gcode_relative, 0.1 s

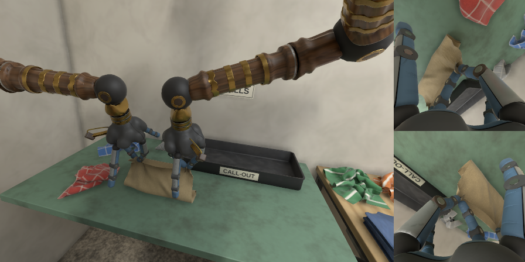R 525 -27 129, 37 0 -93, -1 100 0, 0, tips 0 -9 180, 116 0 177, 0 9 180, -116 0 177. L 521 164 120, 37 0 -93, 19 98 7, 0, tips 0 9 179, 127 0 172, 0 -10 179, -129 0 171. Base. Camera -42 -196 485, 90 22 -36, 26 -96 6

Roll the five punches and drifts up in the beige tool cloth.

T1 G91 G1 X5.6 Y0.0 Z-3.1
T2 G91 G1 X5.0 Y0.4 Z-2.0 A0.0 B0.2 C0.5 S0.0
